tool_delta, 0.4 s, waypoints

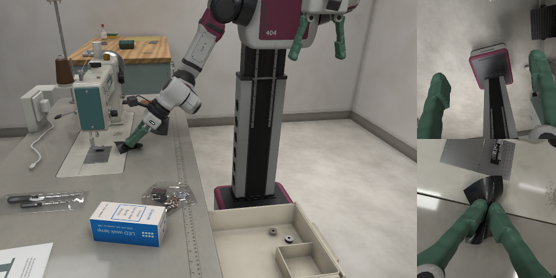R -236 418 864, -66 74 -9, -15 -1 99, 2. L 250 130 733, 0 100 0, -99 0 -15, 100. Camera 1202, 0 43 90, 100 0 0

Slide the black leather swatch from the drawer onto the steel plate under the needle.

R498500502500500500530 L500500500
